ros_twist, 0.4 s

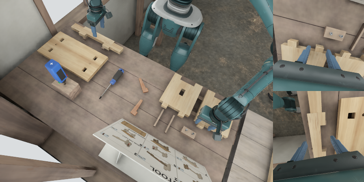R 313 -316 97, 6 -1 -100, 99 14 6, 75. L 493 394 55, 0 0 -100, 0 -100 0, 50. Base. Camera 835 196 750, -42 -19 -89, -51 86 6

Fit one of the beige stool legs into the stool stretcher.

right_twist: {linear: {x: -0.010, y: -0.017, z: -0.081}, angular: {x: 0.03, y: 0.11, z: -0.30}}
right_gripper: {position: 0.075}
left_twist: {linear: {x: 0.000, y: 0.000, z: 0.000}, angular: {x: 0.00, y: 0.00, z: 0.00}}
left_gripper: {position: 0.050}
cmd_vel: {linear: {x: 0.000, y: 0.000}, angular: {z: 0.000}}
